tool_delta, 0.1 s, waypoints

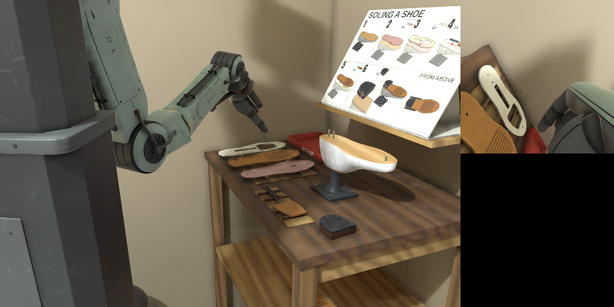R 74 300 1139, 56 81 19, -22 -8 97, 51, tips 20 8 149, 19 104 150, 8 52 90, -14 49 80. Camera 1236, -1 33 94, 100 3 0

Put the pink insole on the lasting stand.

R500468559498482490501t500500500i500500500m500500499r500500500
